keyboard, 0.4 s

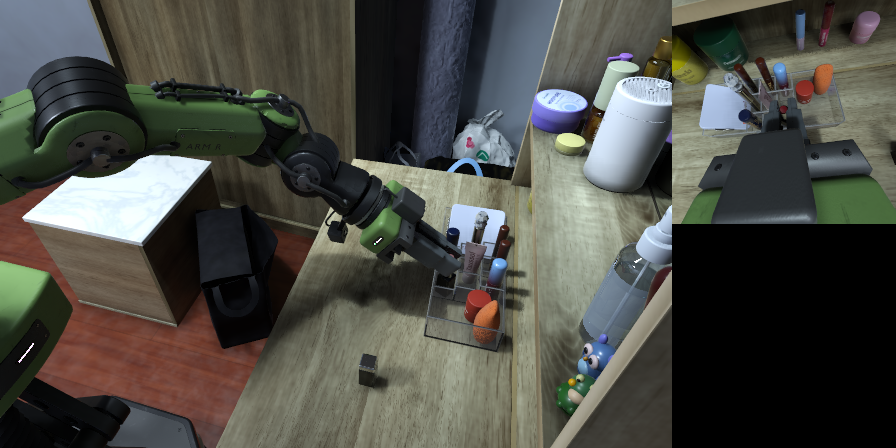R 135 450 422, 79 57 -21, -24 -1 -97, 12. Camera 516, -2 67 74, 100 3 0

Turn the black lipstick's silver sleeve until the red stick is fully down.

> d1 f1 w1 i1 e11 x2
